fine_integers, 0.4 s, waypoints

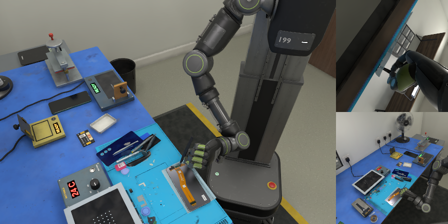R 421 -273 818, 14 -99 9, 94 16 30, 0, tips 17 42 98, 22 56 95, 7 50 61, -12 48 55, -26 45 51. Camera 934 -178 1502, -70 -19 -69, -26 97 -1
42136,-27343,81836,11884,9983,-9004,0,1733,4233,9807,2241,5586,9546,690,5031,6104,-1233,4809,5526,-2639,4548,5114

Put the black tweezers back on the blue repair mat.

41926,-27105,82468,11883,9983,-9006,0,2041,5531,9012,2643,4182,8242,686,5034,6142,-1237,4819,5591,-2622,4554,5164
